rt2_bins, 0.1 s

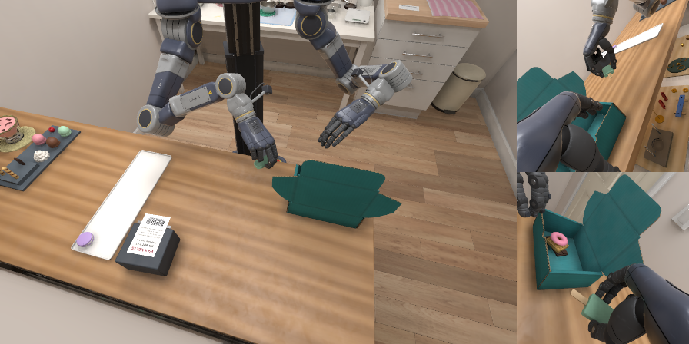R 463 -14 126, 18 6 -98, 89 41 19, 31, tips 15 22 124, 24 69 126, 6 68 125, -10 41 61, -22 40 55. L 418 223 134, 10 -26 -96, -35 89 -28, 96, tips 15 12 123, 21 -106 124, 4 -106 125, -13 -107 122, -28 -104 102. Base. Camera 929 -112 712, -58 9 -81, 18 98 -1

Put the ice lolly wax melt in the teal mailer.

0 128 128 128 128 128 128 212 128 128 128 128 128 128 128 128 128 128 128 128 128 128 128 128 128 128 128 128 128 0 128 128 128 128 128 128 128 128 128 128 128 128 128 128 128 131 136 128
